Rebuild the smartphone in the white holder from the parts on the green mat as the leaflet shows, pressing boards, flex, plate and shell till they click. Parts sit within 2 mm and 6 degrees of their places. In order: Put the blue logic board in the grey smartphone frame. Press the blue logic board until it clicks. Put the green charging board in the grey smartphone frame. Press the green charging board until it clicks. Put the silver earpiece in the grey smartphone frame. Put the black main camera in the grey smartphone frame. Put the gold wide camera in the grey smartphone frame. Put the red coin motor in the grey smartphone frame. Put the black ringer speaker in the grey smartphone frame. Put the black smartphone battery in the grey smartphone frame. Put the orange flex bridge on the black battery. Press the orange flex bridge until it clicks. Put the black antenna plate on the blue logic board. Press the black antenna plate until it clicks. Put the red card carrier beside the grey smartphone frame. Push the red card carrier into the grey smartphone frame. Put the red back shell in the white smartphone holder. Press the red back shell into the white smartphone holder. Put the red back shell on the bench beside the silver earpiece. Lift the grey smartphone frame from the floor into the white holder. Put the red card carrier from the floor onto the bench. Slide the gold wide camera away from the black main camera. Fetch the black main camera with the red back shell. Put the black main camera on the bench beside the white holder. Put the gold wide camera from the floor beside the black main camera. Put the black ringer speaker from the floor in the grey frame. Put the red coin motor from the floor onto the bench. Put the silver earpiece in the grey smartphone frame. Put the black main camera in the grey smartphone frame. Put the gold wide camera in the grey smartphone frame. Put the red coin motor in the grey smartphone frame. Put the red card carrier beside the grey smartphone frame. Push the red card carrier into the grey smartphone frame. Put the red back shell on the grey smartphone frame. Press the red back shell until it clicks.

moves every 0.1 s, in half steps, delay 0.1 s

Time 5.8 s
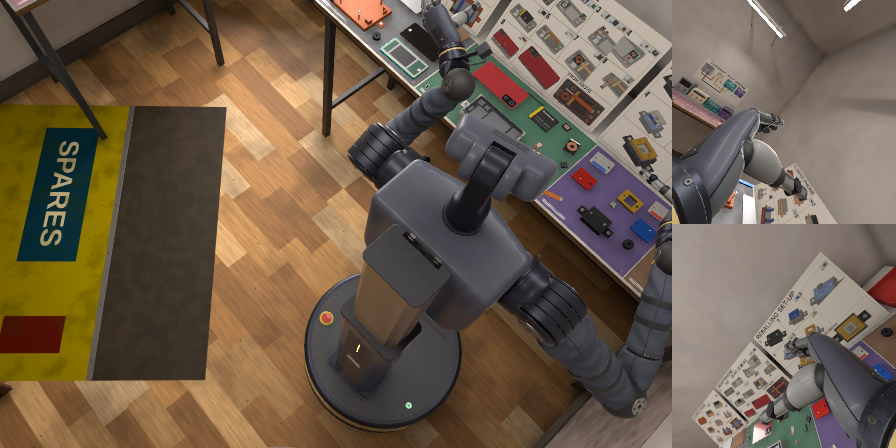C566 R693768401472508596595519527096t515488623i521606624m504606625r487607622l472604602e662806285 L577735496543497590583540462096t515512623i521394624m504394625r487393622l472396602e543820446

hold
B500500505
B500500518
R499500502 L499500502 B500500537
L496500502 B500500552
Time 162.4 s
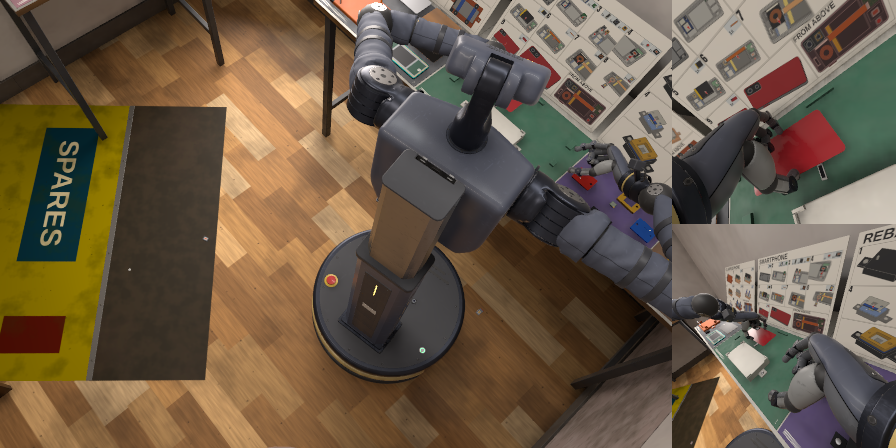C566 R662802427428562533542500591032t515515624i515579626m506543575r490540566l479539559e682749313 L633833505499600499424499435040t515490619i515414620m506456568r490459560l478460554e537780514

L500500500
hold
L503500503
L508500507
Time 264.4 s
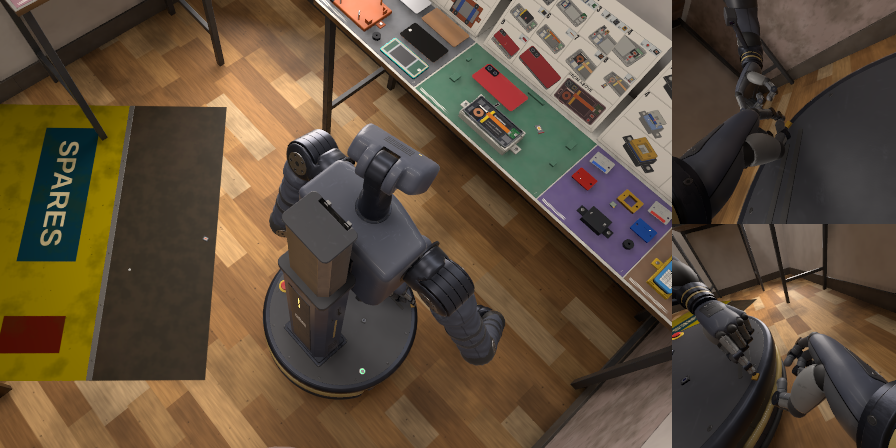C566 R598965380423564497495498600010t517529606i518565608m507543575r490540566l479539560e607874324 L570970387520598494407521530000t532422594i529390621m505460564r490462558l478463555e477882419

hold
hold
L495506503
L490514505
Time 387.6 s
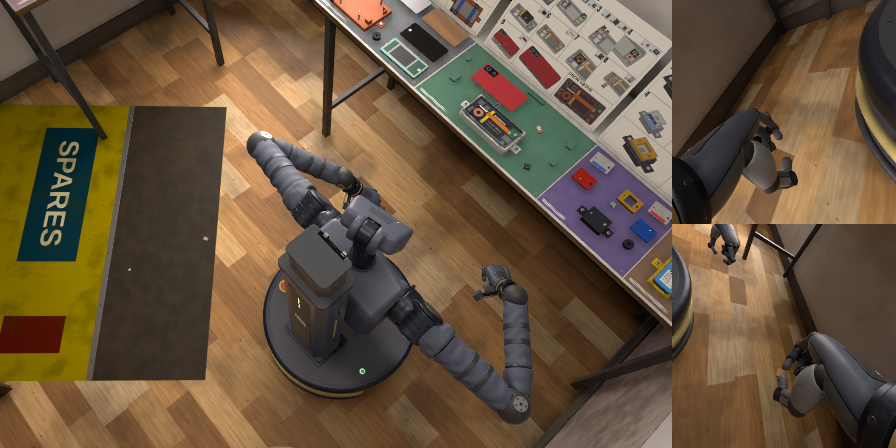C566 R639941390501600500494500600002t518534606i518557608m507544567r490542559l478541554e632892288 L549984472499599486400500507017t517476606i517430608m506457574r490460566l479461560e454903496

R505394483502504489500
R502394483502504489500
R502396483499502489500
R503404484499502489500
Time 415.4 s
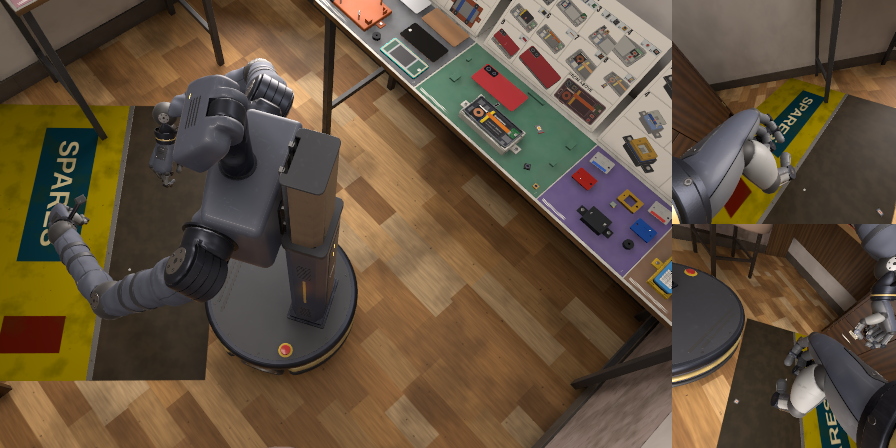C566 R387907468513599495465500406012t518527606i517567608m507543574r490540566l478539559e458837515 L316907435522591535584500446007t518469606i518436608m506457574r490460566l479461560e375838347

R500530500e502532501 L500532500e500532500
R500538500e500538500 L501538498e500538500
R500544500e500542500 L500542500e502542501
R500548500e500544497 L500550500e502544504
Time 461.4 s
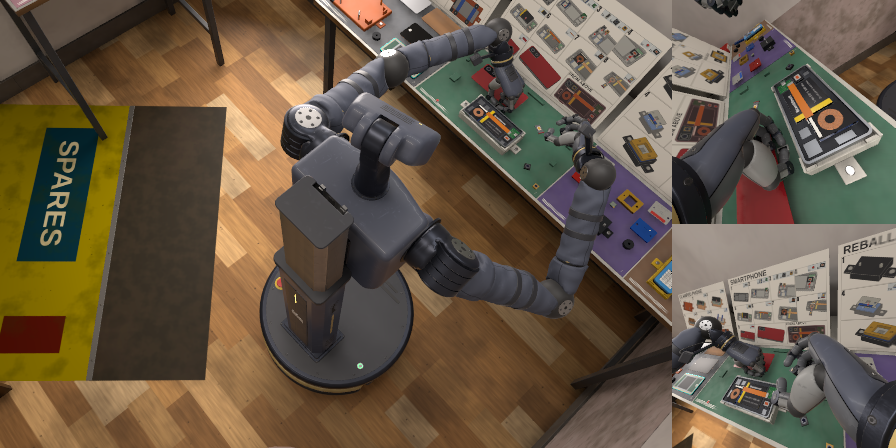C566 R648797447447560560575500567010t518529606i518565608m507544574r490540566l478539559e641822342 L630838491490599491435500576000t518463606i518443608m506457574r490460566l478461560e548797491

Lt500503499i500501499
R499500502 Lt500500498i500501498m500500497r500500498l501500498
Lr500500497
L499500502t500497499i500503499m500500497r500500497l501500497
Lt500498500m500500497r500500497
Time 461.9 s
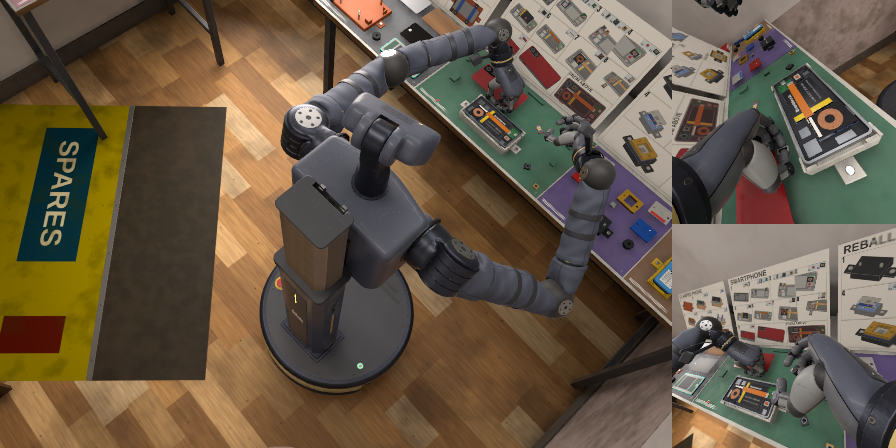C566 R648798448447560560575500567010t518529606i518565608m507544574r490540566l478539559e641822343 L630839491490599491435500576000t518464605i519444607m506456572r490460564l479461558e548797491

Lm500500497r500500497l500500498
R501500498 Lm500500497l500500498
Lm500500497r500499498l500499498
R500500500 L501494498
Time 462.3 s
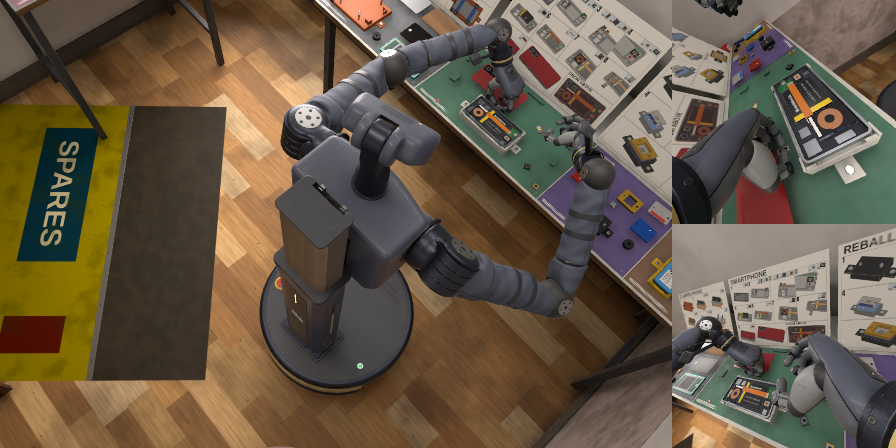C566 R648797447446560560575500567010t518529606i518565608m507544574r490540566l478539559e641822342 L630839491490599491435500576000t518464605i519445607m507456568r490460561l479461555e548797491

L501482498
L497460500500498500500t500497499r500499499l500499499
L487438502500494500500e479476524
L465434509500488500500
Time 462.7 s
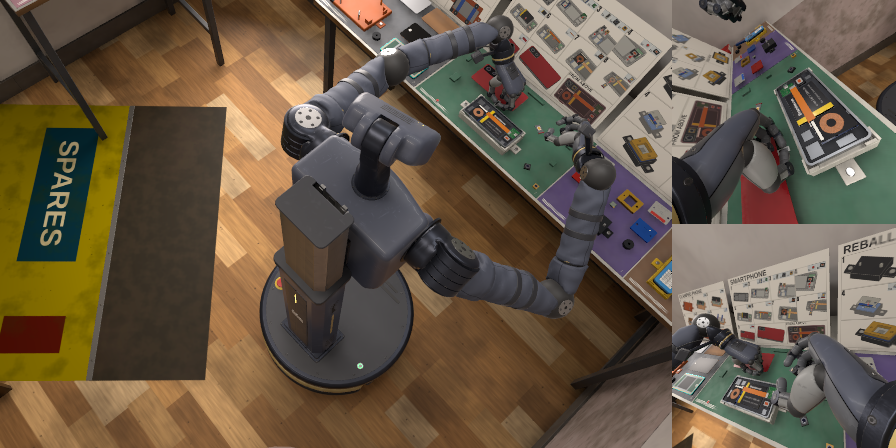C566 R648798447446560560575500567010t518529606i518565608m507544574r490540566l478539559e641822342 L630835491490599491434500575000t518464606i519445607m507456566r490459560l479459554e547795491

L429448517499482502500
L402472523499478502500
L392498525499476502500
L402526523499478502500
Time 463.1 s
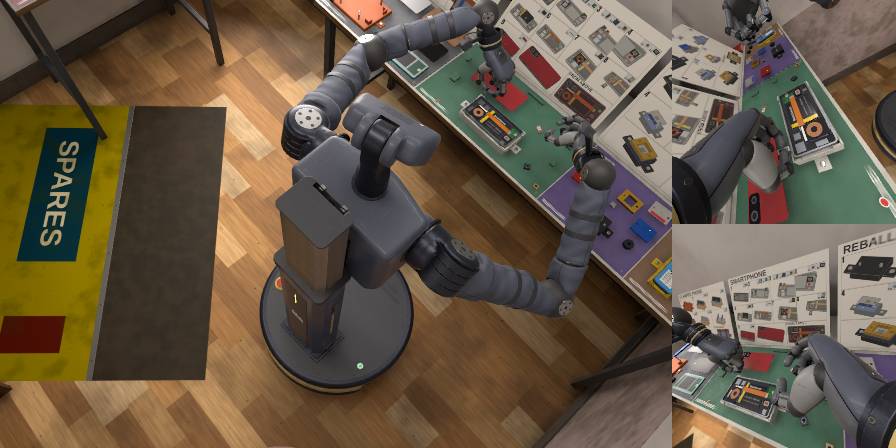C566 R648797447446560560575500567010t518529606i518565608m507544574r490540566l478539559e641822343 L617824494491599490426499567000t518464606i519445607m507456566r490459559l478459553e531796503

L423554518499480502500e398534525
R501500498 L450564512499482502500
L476558506499488502500
L493540502500494500500
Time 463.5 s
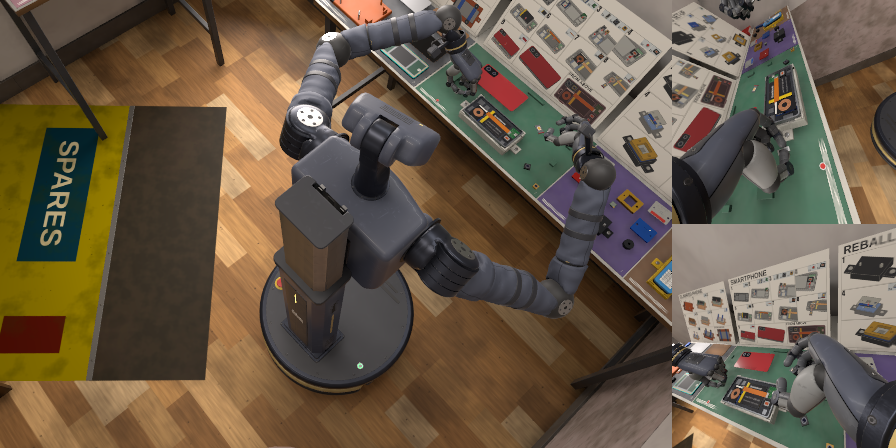C566 R648797447446560560575500567010t518529606i518565608m507544574r490540566l478539559e641822343 L600833498492599489416499555000t518464606i519445607m507456566r490459559l478459553e509803509

L500518500500498500500
R499500502 L500502500
hold
hold
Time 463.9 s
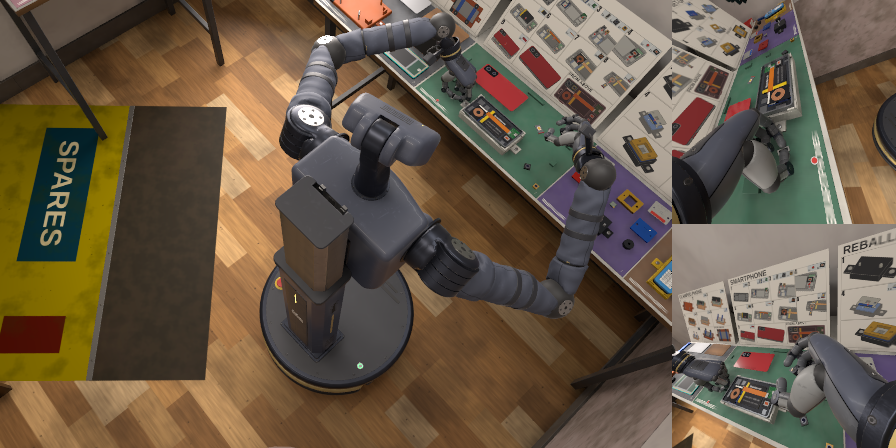C566 R648797447447560560575500566010t518529606i518565608m507544574r490540566l478539559e641822343 L599838498492599488415499552000t518464606i519445607m507456566r490459559l478459553e507805509

Lt500499500i500501500
L500498500t499500500i500501500
R501500498 Lt500502500i500498500
Lt500503500i499497500
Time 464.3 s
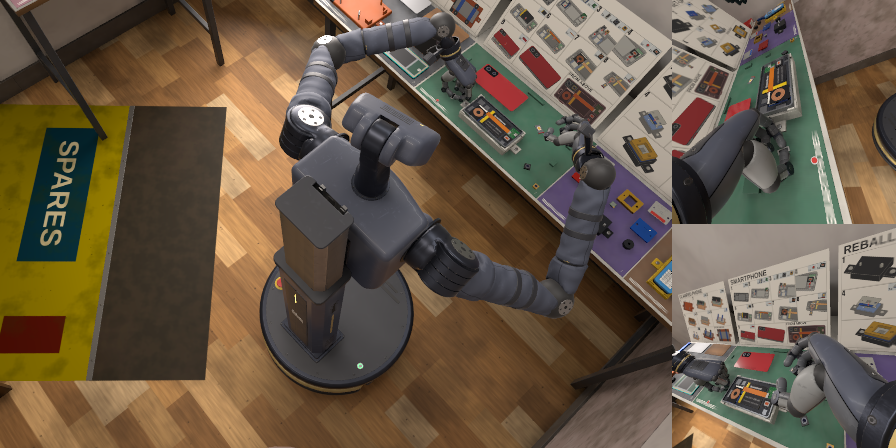C566 R648797448447560560575500567010t518529606i518565608m507544574r490540566l478539559e641822343 L599838498492599488415499552000t517464606i519445608m507456566r490459559l478459553e507805509

Lt500505500i499493500m500500501r500500501l500500501
Lt500503500i499494500m500500502r500500502
Lt500501500i500497500r500500503l500500503
R512500511502502501500 L500498500500492500500t500505501i499493500m500500506r499500503l501502503
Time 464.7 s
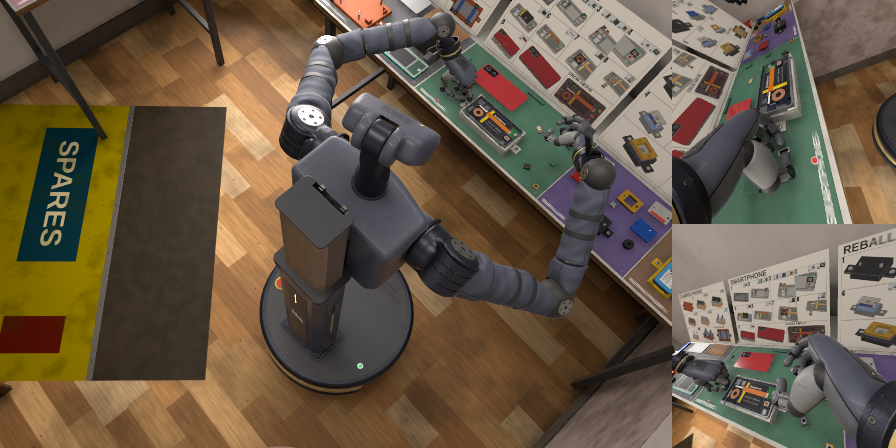C566 R648797447446560560575500567010t518529606i518565608m507544574r490540566l478539559e641822343 L599838498492599488415499552006t517469606i518439608m507456567r490459560l478459554e507805509

R533500529 L500494500500478500500r499500503l501502503
R554500548503502503500 L499492502500462500500t500504500m500500505r500500502l500501503
R570500559505504504500 L497494503500450500500r500500502
R569500558505504504500 L497496500500444500500
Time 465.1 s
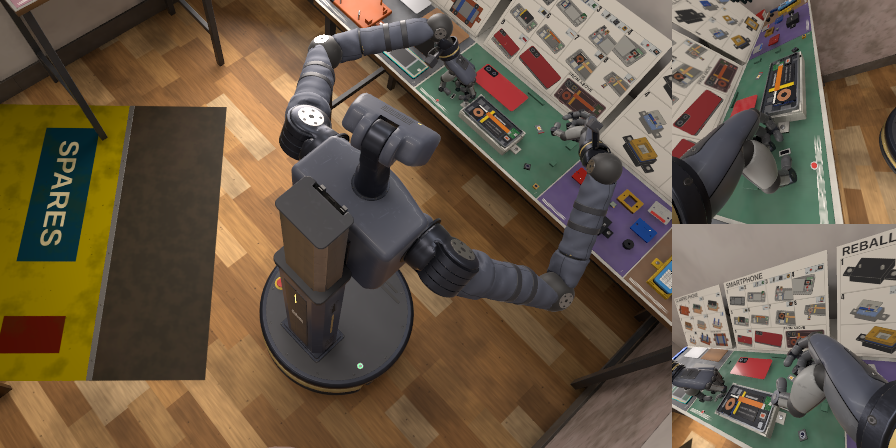C566 R654798453446558561575500566010t518529606i518565608m507544574r490540566l478539559e641821348 L599837498494599487408499539013t517473607i517433608m507457573r490459564l479461558e504805510

R557500547503504503500 L497494500500444500500r500501501
R536500529 L500494500498444499500r500501501
R514498512 L500494500498442499500
R503498503 L497496500500442500500
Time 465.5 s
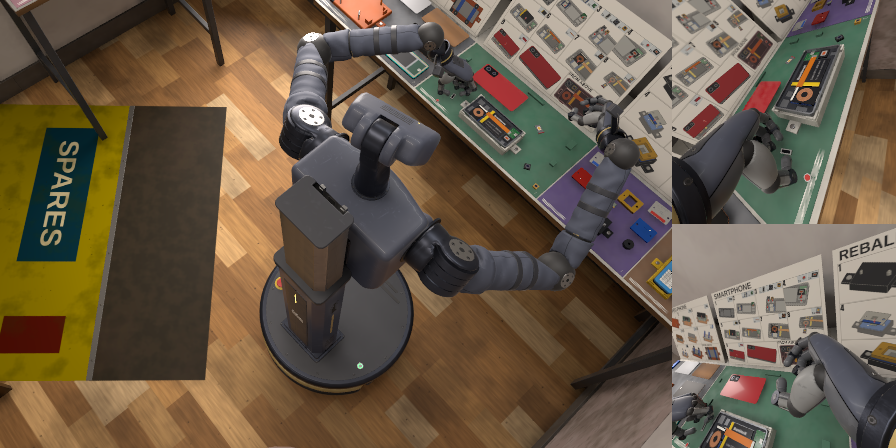C566 R666798463446556563576501564010t518529606i518565608m507544574r490540566l478539559e642818359 L599836498500599486400499498014t517473606i517432608m507457574r490460565l478461559e497804511

L497494500500442500500
L497494500500442500500
L500496500500442500500
L500496500500442500500e525498498
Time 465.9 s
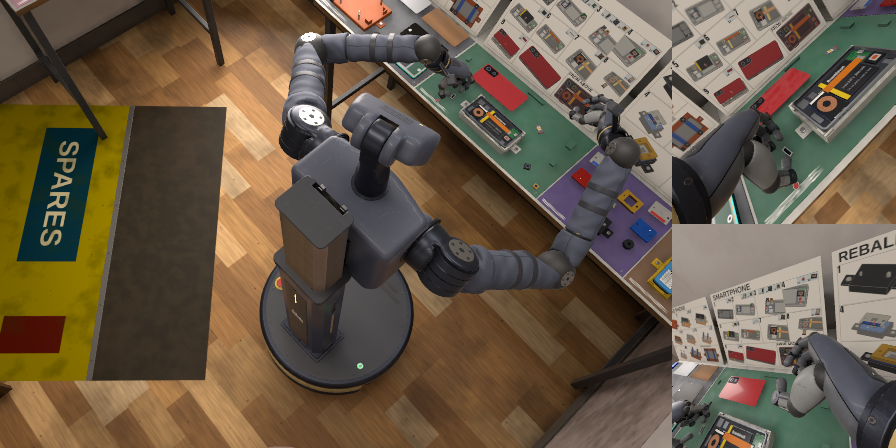C566 R667797464446556564577501564010t518529606i518565608m507544574r490540566l478539559e642818359 L599834499506599487410500456014t517473606i517432608m507457574r490460566l478461559e496804511

L500496500502442501500
L500496500502450501500
L500500497500462500500
L500502497500478500500
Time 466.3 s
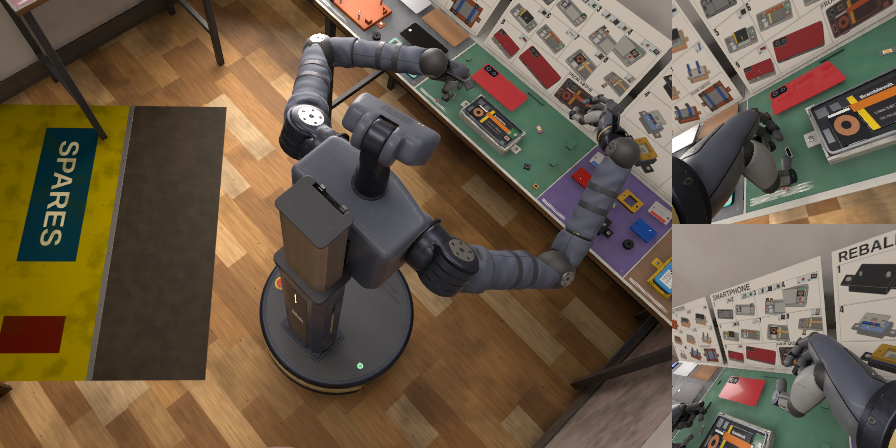C566 R667797464447556564577501564010t518529606i518565608m507544574r490540566l478539559e642818359 L599834499511599491435500424014t517473606i517432608m507457574r490460566l478461559e502805510

L500502500500490500500
L500500500
hold
hold
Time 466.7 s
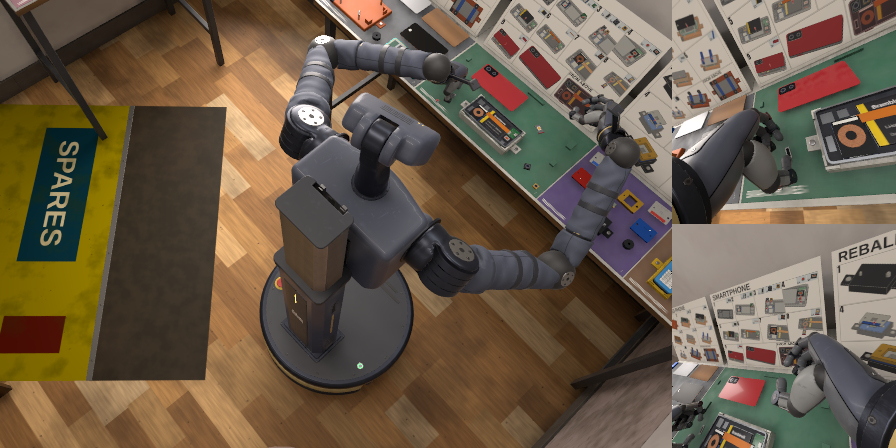C566 R667797464447556564577501564010t518529606i518565608m507544574r490540566l478539559e642818359 L599834499512599492444500417014t517473606i517432608m507457574r490460566l478461559e505806509

hold
hold
R500498500
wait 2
L500502500
L499516502502506501500
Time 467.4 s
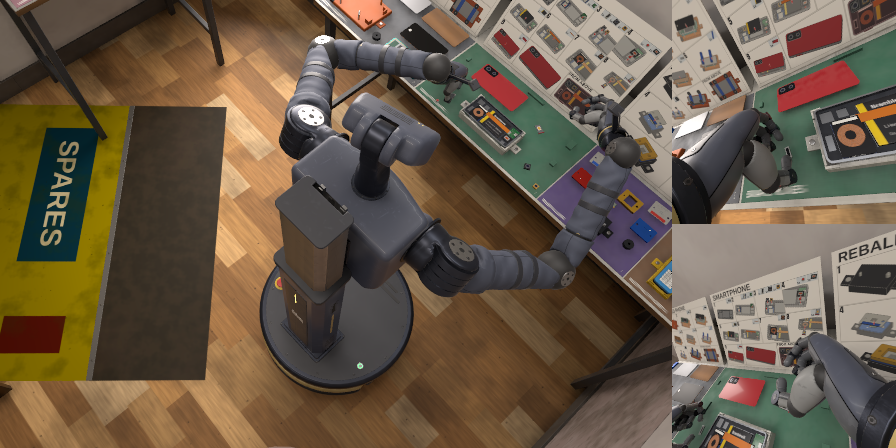C566 R667797464447556564577501564010t518529606i518565608m507544574r490540566l478539559e642818359 L599834499512599492443500418014t517473606i517432608m507457574r490460566l478461559e505806509

L499530502500508503500
L499524502499506502500
hold
hold
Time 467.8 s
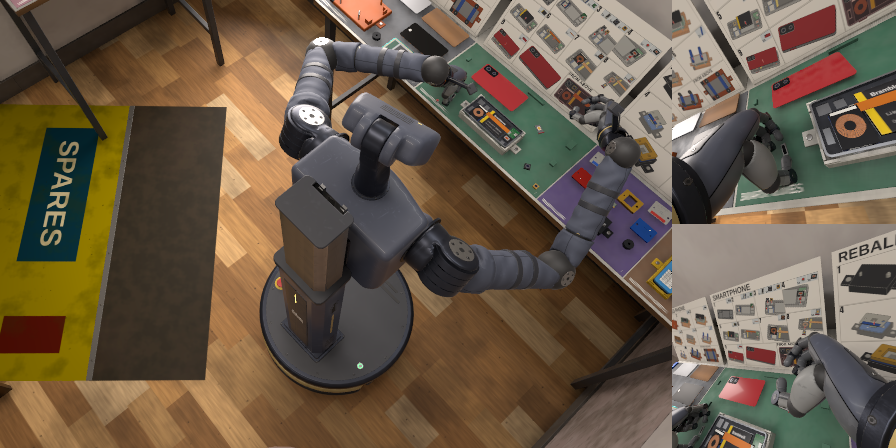C566 R667797464447556564577501564010t518529606i518565608m507544574r490540566l478539559e643818359 L599838499510599491440499420014t517473606i517432608m507457574r490460566l478461559e503807509

hold
Lt500495500i500505500
hold
Li500505500
Li500504500
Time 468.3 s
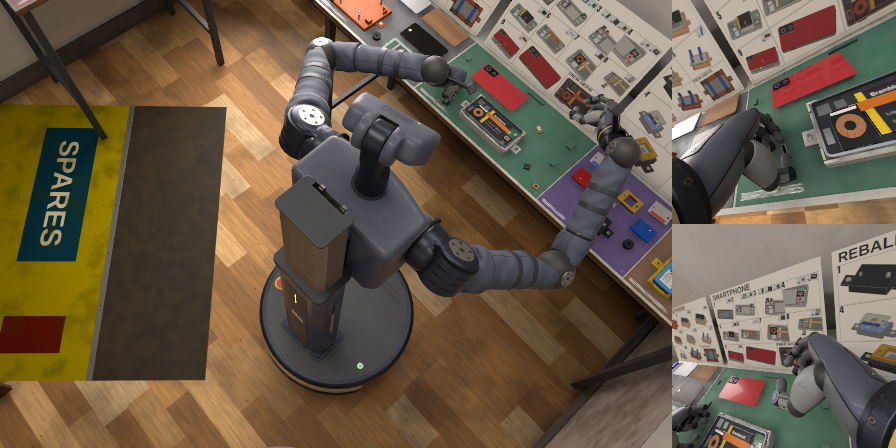C566 R667797464447556564577501564010t518529606i518565608m507544574r490540566l478539559e643818359 L599838499511599491440499420008t517469606i518436608m507457574r490460566l478461559e503807509

hold
Lt500502499i500501499
Lt500500499i500502498m500500497r500500498l501500498
Lr500500497
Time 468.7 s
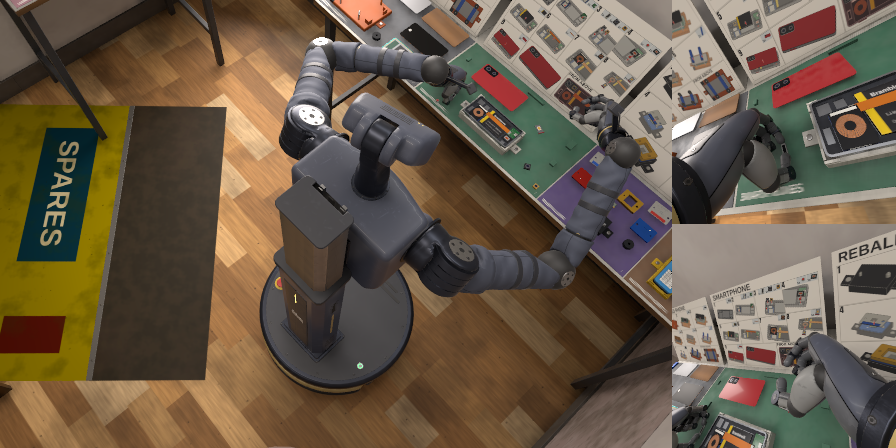C566 R667797464447556564577501564010t518529606i518565608m507544574r490540566l478539559e642818359 L599838499511599491440499420007t517470606i518438608m507457574r490460566l478461559e503807509

Lt500498499i500503499m500500497l501500497
Lm500500497r500500497
Lm500500497r500500497l500500498
Lm500500497l500499498
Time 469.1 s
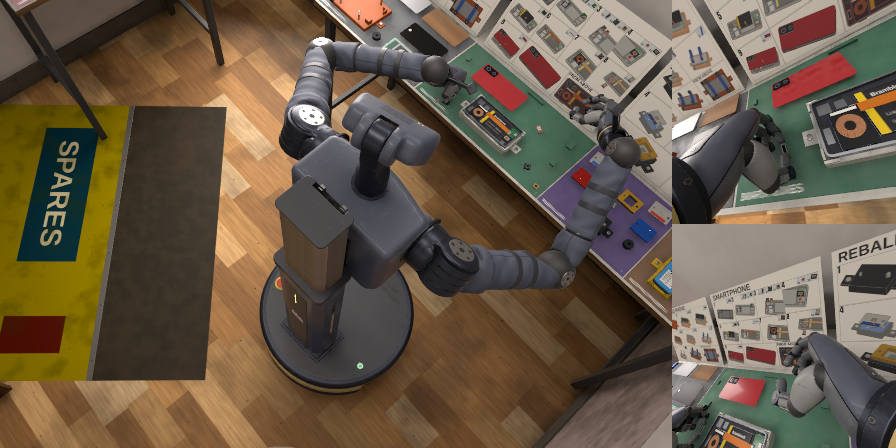C566 R667797464447556564577501564010t518529606i518565608m507544574r490540566l478539559e642818359 L599838499511599491440499420007t517469606i518438608m507456570r490460562l479460556e503807509

Lm500500497r500499498
L500492500m500499498l500499499
L500480500
L500460500
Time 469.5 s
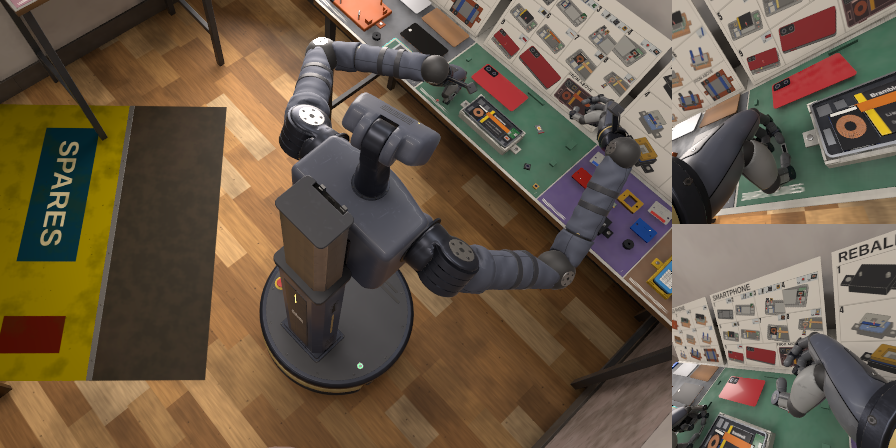C566 R667797464447556564577501564010t518529606i518565608m507544574r490540566l478539559e642818359 L599837499511599491440499420007t517469606i518438608m507456566r490459560l478459554e503807509

L498438499
L504420493500504500500e520460507
L512408484497512503500e532450507
L527426463496516505500e549460498
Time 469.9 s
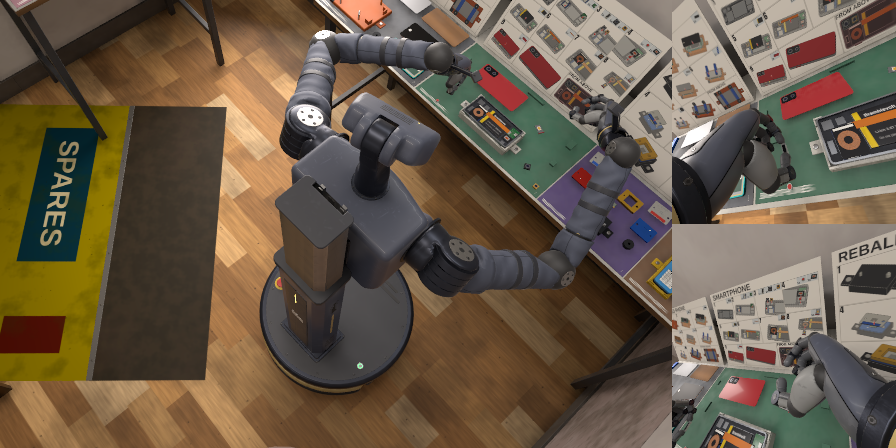C566 R667797464447556564577501564010t518529606i518565608m507544574r490540566l478539559e643818359 L599823498510599491438499421007t517469606i518438608m507456566r490459560l478459554e506802510

L543464439496518505500e564482487
L545510433496518505500e557502484
L534552453496516505500
L516568476497510503500
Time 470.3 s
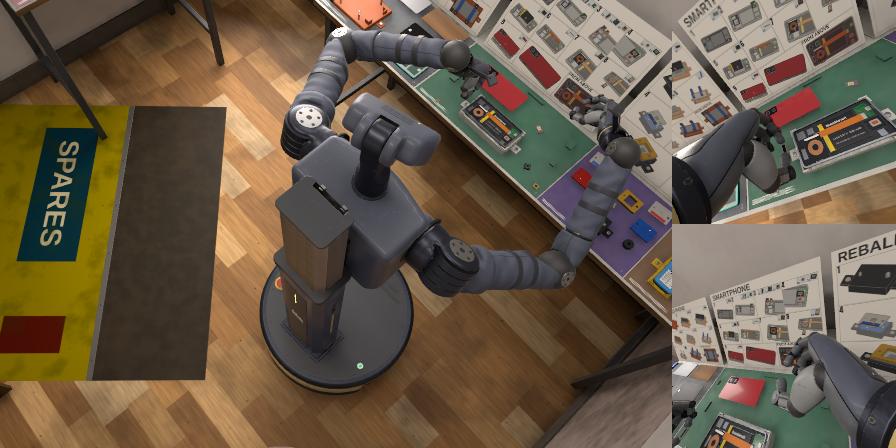C566 R667797463447556564577501564010t518529606i518565608m507544574r490540566l478539559e642818359 L607818486505599487429495430007t517469606i518438608m507456566r490459560l478459554e517797509

L504560493497504500500
L500538497
L498516499500500500500
L501502498
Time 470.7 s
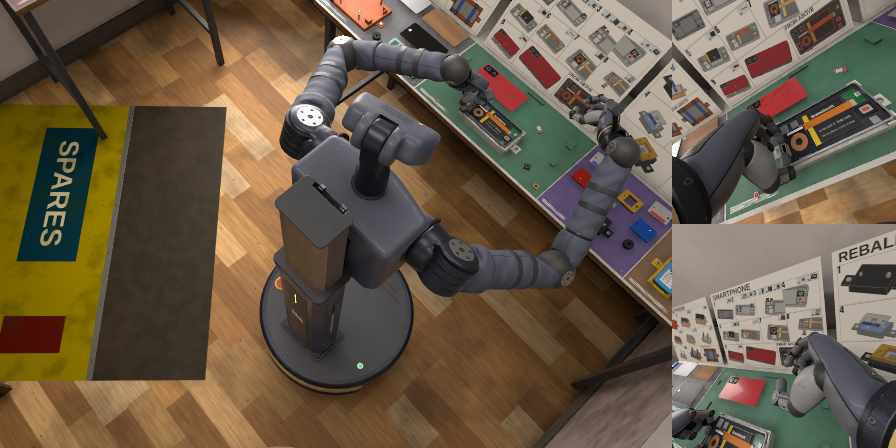C566 R667797464447556564577501564010t518529606i518565608m507544574r490540566l478539559e642818359 L608829484504599485426493433007t517469606i518438608m507456566r490459560l478459554e517803507

hold
hold
L500504500
L502508501
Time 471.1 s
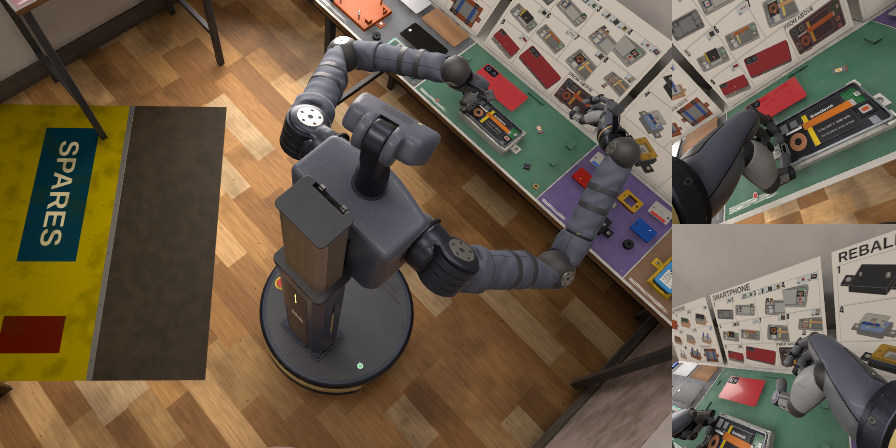C566 R667797464447556564577501564010t518529606i518565608m507544574r490540566l478539559e642818359 L609830484504599486426493433007t517469606i518438608m507456566r490459560l478459554e517803507

hold
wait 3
L498500499
L497500500
hold
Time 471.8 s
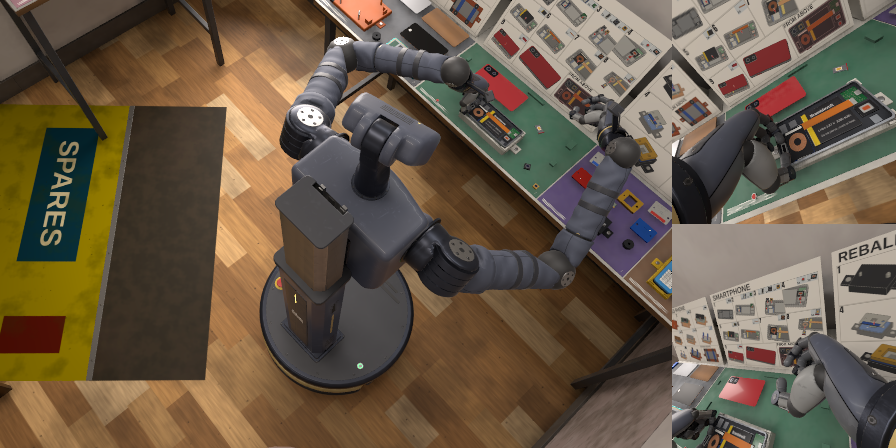C566 R667797464447556564577501564010t518529606i518565608m507544574r490540566l478539559e642818359 L609831484504599486426493433007t517469606i518438608m507456566r490459560l478459554e517804507

hold
hold
Lt500499500i500502499
Lt500499500i500501500
Lt500502500i500498500
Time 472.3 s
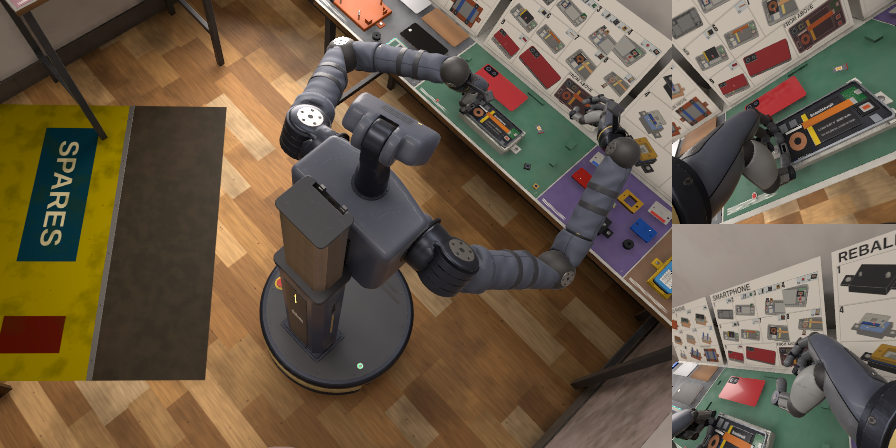C566 R667797464447556564577501564010t518529606i518565608m507544574r490540566l478539559e642818359 L608831484504599486426493433007t517469606i518438608m507456566r490459560l478459554e517804507

Lt500504501i500497500
Lt500503500
hold
hold
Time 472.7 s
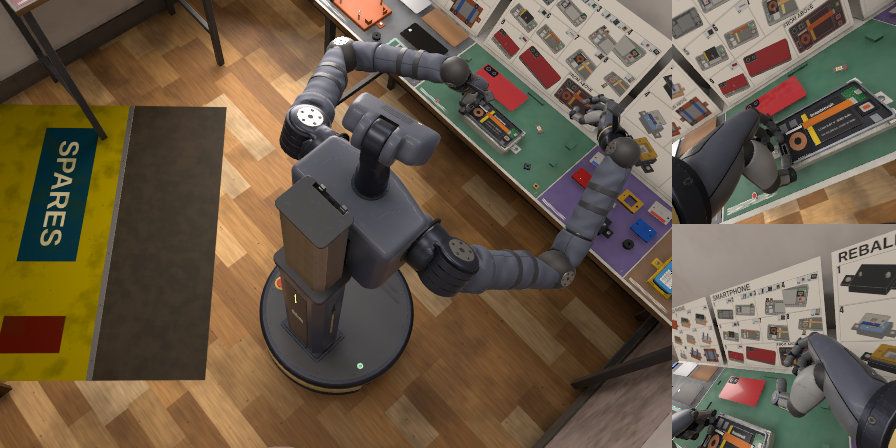C566 R667797464447556564577501564010t518529606i518565608m507544574r490540566l478539559e642818359 L608831484504599486426493433012t517472606i518435608m507456566r490459560l478459554e517804507

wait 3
L512484484498512499500
L528470466500526497500
L547472443503540497500i500499500m500501503r500500502l500500502
L563486425503552497500m500501505l501502503
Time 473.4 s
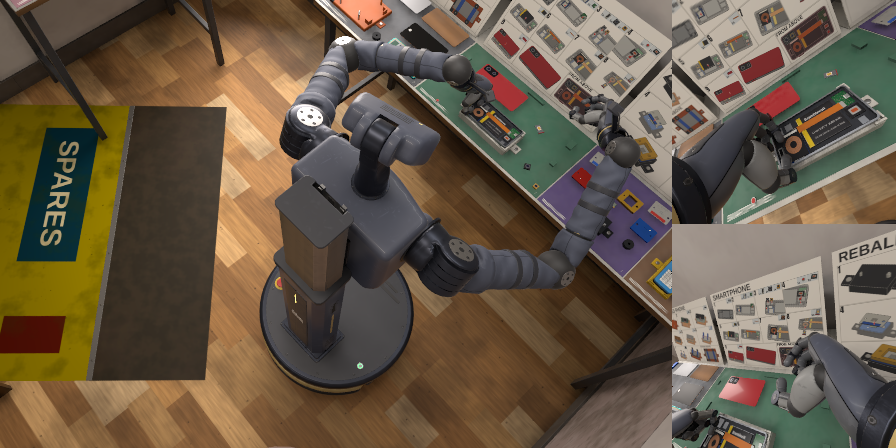C566 R667797464447556564577501564010t518529606i518565608m507544574r490540566l478539559e642818359 L611828481503599485421493440012t518472606i518435608m507456566r490459560l478459554e520803506

R501500498 L570496415501558496500m500500506l500501504e565492472
L571498413501558496500r500500502l501501503
L570498415501556496500m499500503r500500502l500500502
L570502415498556496500r500500502
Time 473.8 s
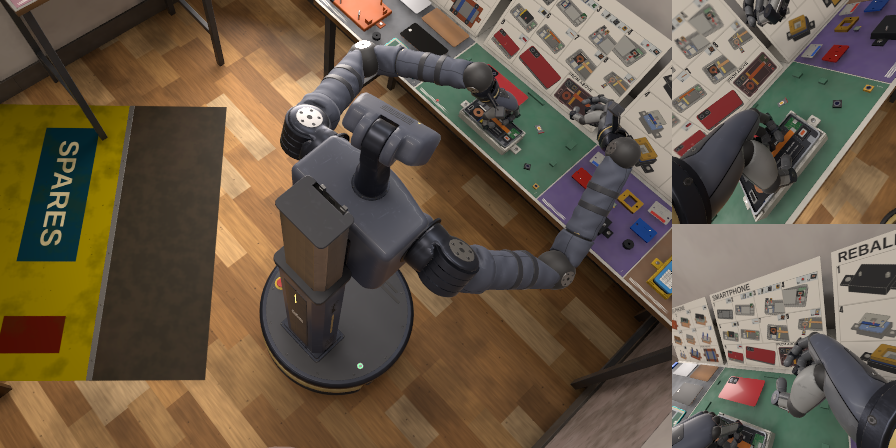C566 R667797464447556564577501564010t518529606i518565608m507544574r490540566l478539559e643818359 L625826464499599486403496476012t518472606i518434608m507456572r490459562l478461558e533801501

L570510415498558496500m500500501r500500502l500500501
L564518421500556494500r500500502
L549532442500546494500
L529542467498534496500
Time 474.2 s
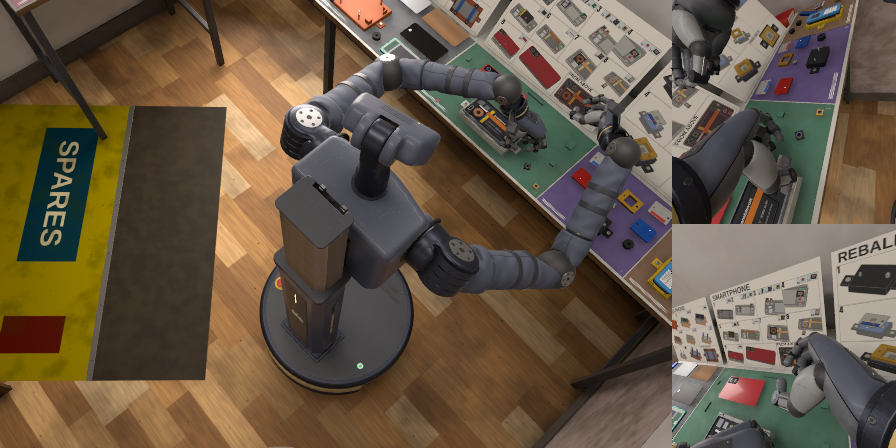C566 R667797463447556564577501564010t518529606i518565608m507544574r490540566l478539559e643818359 L640828446496599487402498518012t518472606i518434608m506456574r490459565l478461559e548801489

L512530486497518497500
hold
L500500500
hold
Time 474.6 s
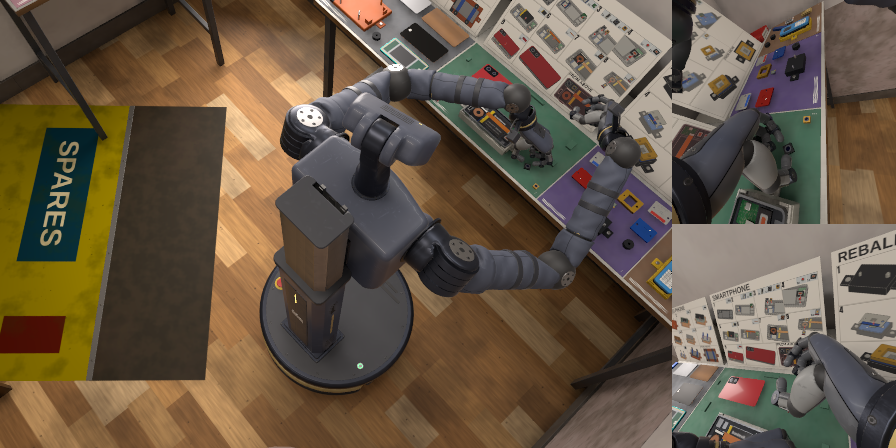C566 R667797464447556564577501564010t518529606i518565608m507544574r490540566l478539559e643818359 L644833441495599486406500533012t518472606i518434608m506456574r490459565l479461559e551804485

L500502500
L504510498
L508518497503500500500
L508520497
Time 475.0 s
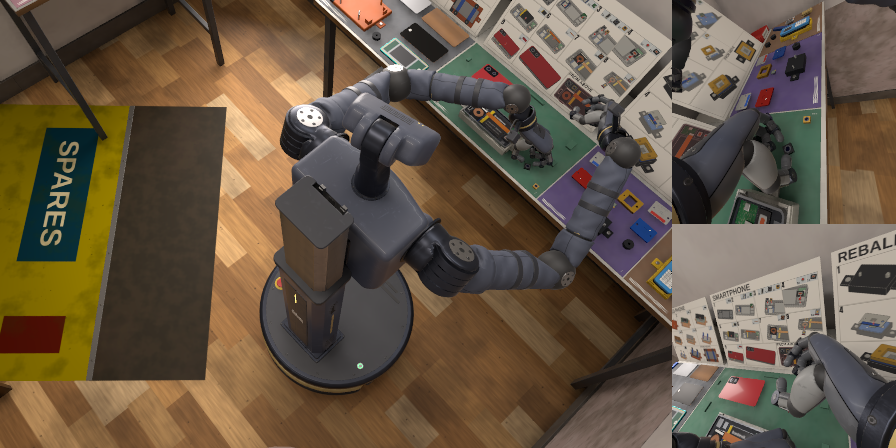C566 R667797463447556564577501564010t518529606i518565608m507544574r490540566l478539559e643818359 L644834441495599486406500533012t518472606i518434608m506456574r490459565l478461559e551805484

L504516498
L500510500
hold
hold
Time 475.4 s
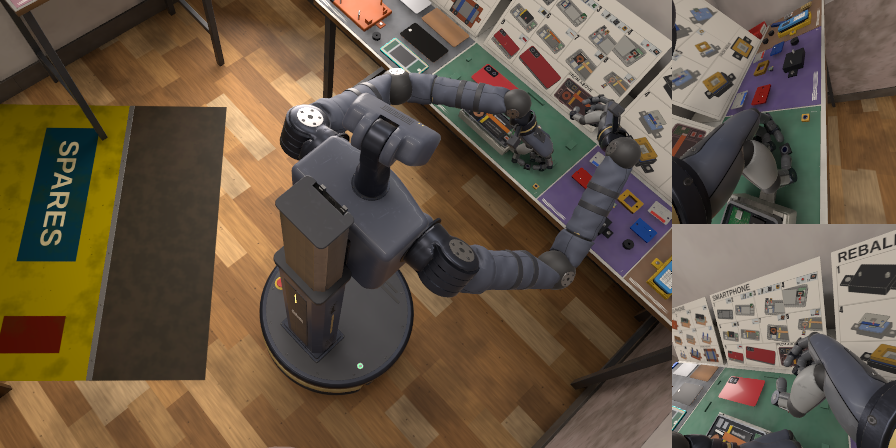C566 R667797463447556564577501564010t518529606i518565608m507544574r490540566l478539559e643818359 L645838441495599487406500533012t518472606i518434608m506456574r490459565l479461559e552806483

hold
Lt500495500i500505500
hold
Li500505500
Lt500498500i500503500
